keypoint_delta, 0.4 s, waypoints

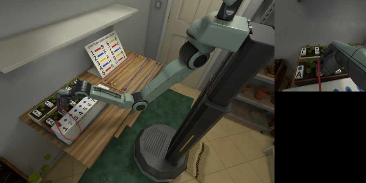R -409 679 483, -40 86 -32, -60 2 80, 0, tips 19 42 148, 22 68 150, 8 54 76, -13 52 67. Base. Camera 1613, 6 72 69, 100 -9 0

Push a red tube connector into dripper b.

R499499500503499496498499503t500499500i499501500m500499501r500500500 B500500500
